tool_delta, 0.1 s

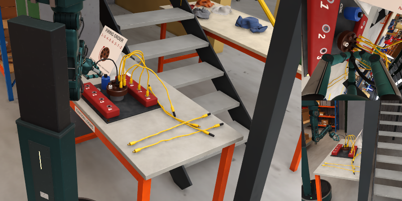R -238 902 1838, 57 64 51, 66 -73 19, 9, tips 0 -12 151, 12 7 151, -12 7 151. Base. Camera 1952, 3 50 87, 100 -6 0

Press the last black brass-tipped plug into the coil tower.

R528497519505490516508t500523485i469483475m529485479 B500500500
